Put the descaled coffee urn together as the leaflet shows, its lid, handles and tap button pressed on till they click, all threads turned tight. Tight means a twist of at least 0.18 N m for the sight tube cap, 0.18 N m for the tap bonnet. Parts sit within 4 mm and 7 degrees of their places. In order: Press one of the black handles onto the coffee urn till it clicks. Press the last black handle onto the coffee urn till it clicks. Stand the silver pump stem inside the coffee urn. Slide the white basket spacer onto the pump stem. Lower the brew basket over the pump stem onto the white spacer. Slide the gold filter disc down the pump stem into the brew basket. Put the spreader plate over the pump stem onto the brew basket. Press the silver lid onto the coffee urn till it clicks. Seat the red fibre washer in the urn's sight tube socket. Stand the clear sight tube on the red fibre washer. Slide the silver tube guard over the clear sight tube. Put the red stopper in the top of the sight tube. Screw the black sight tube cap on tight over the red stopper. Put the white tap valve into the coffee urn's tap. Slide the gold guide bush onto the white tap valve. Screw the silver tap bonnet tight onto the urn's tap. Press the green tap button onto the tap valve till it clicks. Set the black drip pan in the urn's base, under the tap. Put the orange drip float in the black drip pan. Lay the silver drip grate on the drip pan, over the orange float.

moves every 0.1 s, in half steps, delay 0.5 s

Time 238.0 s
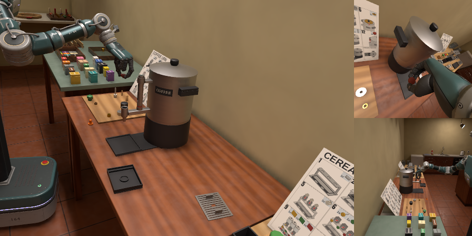C527 R458596530499600500595501470014t515532624i523561625m506562625r490543556l478542551e373567485

R538472454t501512496i499494498m500494498
R523494470t501514496i499493498m500493498
R511510483t501515495i499493498m500492497
R502512495t500509498i499495499m500494498
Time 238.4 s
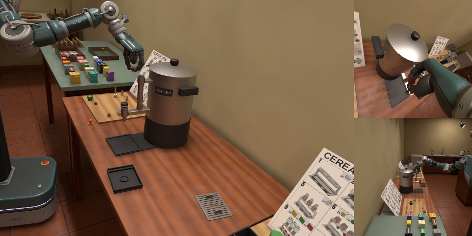C527 R470582515500600500595500470014t515532624i523561625m506562625r490543556l478542551e377559483

hold
Rt501509497
Rt501510497i499496498
hold
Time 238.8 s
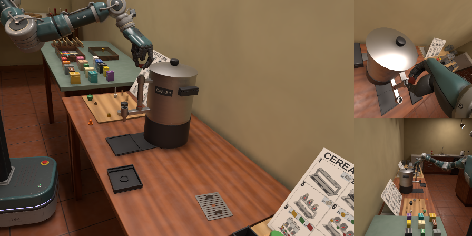C527 R478576505500600501595500470014t515532624i524561625m506563625r490543556l478542551e381555485

hold
R496500501
R496504499
R497508499
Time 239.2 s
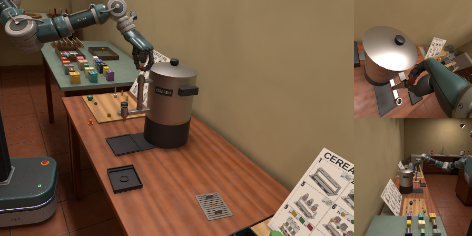C527 R479578504500600500595500470014t515532624i523560625m507562625r490543556l478542551e381556485

R497510499
R496510501
R496508501
R496506501
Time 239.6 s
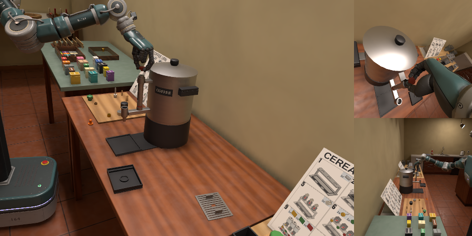C527 R479578504500600500595500470014t515532624i523561625m507562625r490543556l478542551e381556485

R496506501
R496506501
R496504501
R496504501
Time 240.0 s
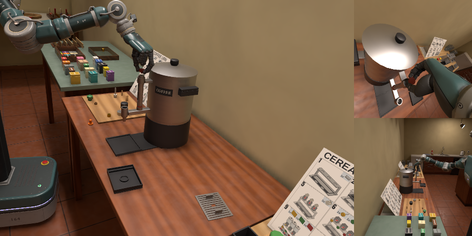C527 R479580504500600500595500470014t515532624i523561625m507562625r490543556l478542551e380557485

R497504503
R497506503
hold
hold
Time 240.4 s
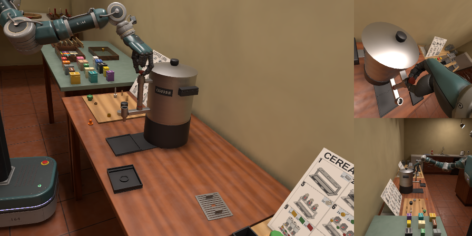C527 R479582504500600500595500470014t515532624i523561625m507562625r490543556l478542551e380557485

hold
R498498501
Rt501508498i500497499m499496498
Rt500503500i500499500m500499500
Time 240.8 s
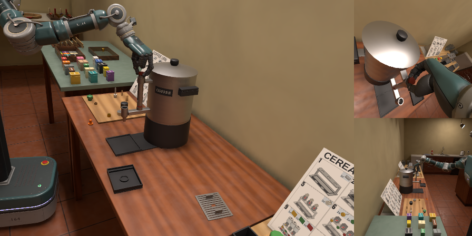C527 R479583504500600500595500470014t515532624i523561625m507562625r490543556l478542551e379558485

Rt500499500i500501500m500501500
Rt500499500m501501500
Rt500498500i500502500m500502500
Rt500498500i500503500m500503500
Rt500494500i500507500m500507500r500499501l500499501
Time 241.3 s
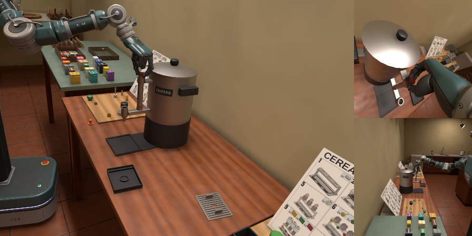C527 R479584504500600500595500470015t515532624i523561625m506562625r490543556l478542551e380558485

Rt500489500i500512501m500511500r500499502l500499504
Rt500485500i500516501m500515500r500498506l500499503
Rt501487500i500513500m500512500r500499504l501499506
Rr500497504l501499504
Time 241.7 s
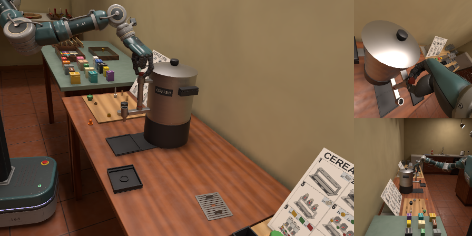C527 R479584504500600500595500470018t515530624i524562625m507564625r490543556l478542551e380558485

Rr500499505l501499504
Rl500500502
Rt500499500
Rr500500502l500500501
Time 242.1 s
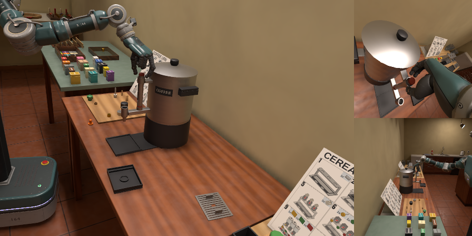C527 R479584504500600500595500470039t514520624i524574626m507575626r490542558l478540554e380558485

Rr500500501
R496494501
R496478501
R496456506
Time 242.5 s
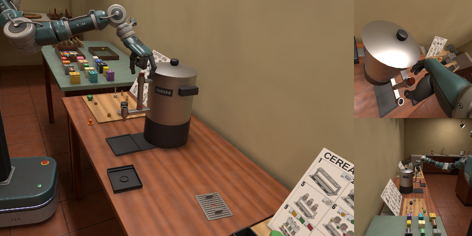C527 R479584504500600500595500470055t515512624i524582625m507582626r490540564l479539559e380558485

R490442525
R479442548
R471466577501502502500
R464494594
R463528601500504500500
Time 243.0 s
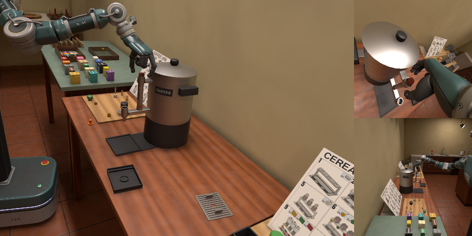C527 R479581504500600500595500470055t515511624i524582625m507582626r490540566l478539560e380557485

R463548597500504500500e501532525
R465562592500504500500
R467568584
R468576582500504500500
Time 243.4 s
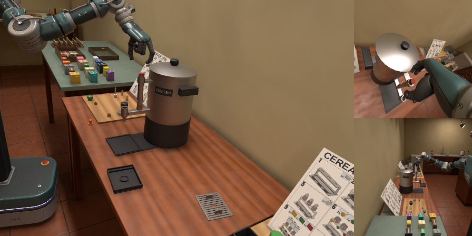C527 R475572515500600501595500469055t515511624i524582625m507582626r490540566l478539560e383556487

R469578579
R469580579500504500500
R470582575
R471584572500502500500
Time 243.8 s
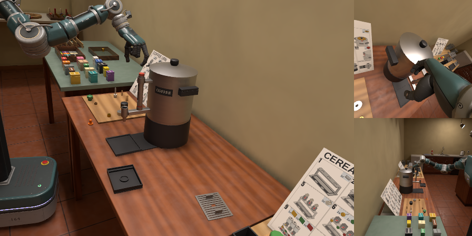C527 R468583534500600500594500467055t515511624i524582625m507582626r490540566l478539560e383562492

R471584572500504500500e492536543
R471584572
R473584572498504501500
R473584572
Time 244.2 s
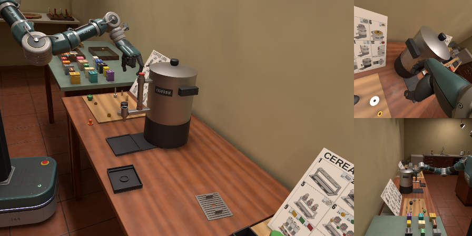C527 R462599550500600501593500464055t515511624i524582625m507582626r490540566l478539560e382571500

R473584572500502500500
R473584565500502500500
R475578560500504500500
R479570548
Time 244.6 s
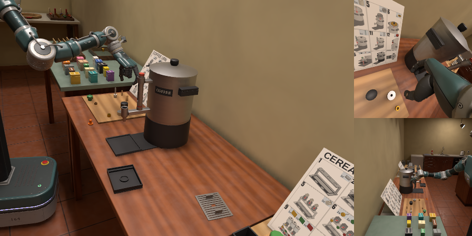C527 R457617564500600500593500462055t515511624i524582625m507582626r490540566l478539560e380579510

R485560535e493512532
R490546521
R495532510
R497518503
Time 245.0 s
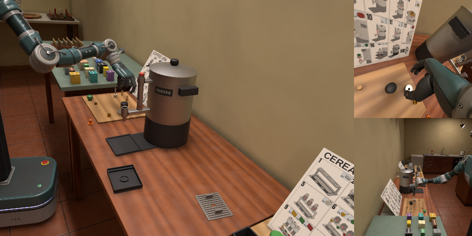C527 R452634578499600500592501461055t515511624i524582625m507582626r490540566l478539560e377587521

R499508503
hold
hold
hold
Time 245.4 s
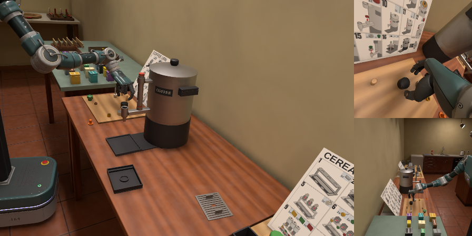C527 R450646584499600500591501460055t515511624i524582625m507582626r490540566l478539560e375590529

R498510501499502498500
R499524503
R499534503
R498534501
R498530501
